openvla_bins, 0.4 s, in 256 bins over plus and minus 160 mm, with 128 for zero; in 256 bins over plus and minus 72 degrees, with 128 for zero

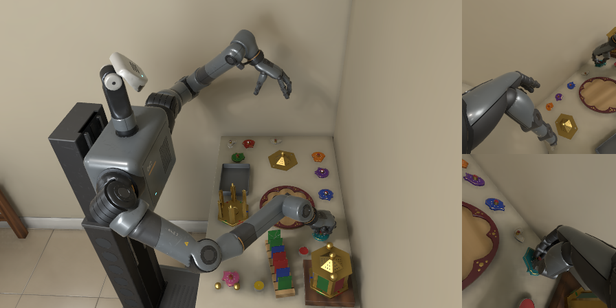R 323 277 1467, 7 72 69, 96 -24 16, 5, tips 18 38 122, 25 58 123, 6 61 124, -13 42 57. L 154 -230 1531, 6 74 67, -98 -9 19, 96, tips 17 13 122, 29 -106 123, 6 -107 125, -18 -107 121. Base. Camera 2050, -6 -74 -67

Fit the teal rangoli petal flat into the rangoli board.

92 80 176 129 94 99 0 128 133 125 127 125 127 128 125 127 128 129 128 128 128 128 128 128 128 255 128 128 128 128 128 128 128 128 128 128 128 128 128 128 128
